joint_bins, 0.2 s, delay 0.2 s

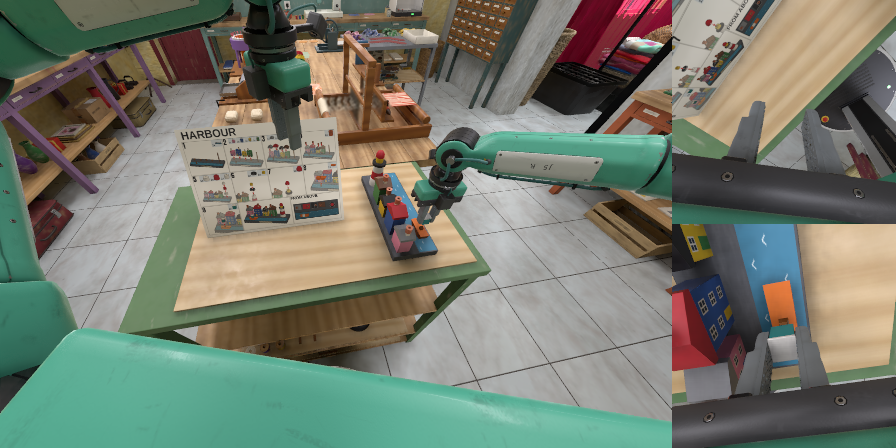R joints 103 39 -111 104 -82 75 44, 573 -179 94, -1 1 -100, 30 -95 -1, 21. L joints 121 39 -93 107 -63 98 27, 501 148 346, 1 0 -100, -67 -74 -1, 34. Torso joints 618. Base. Camera 133 10 555, 64 9 -76, 14 -99 0

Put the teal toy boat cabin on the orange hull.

127 128 128 129 126 127 129 0 128 128 128 128 128 128 128 78 128 128 128 128
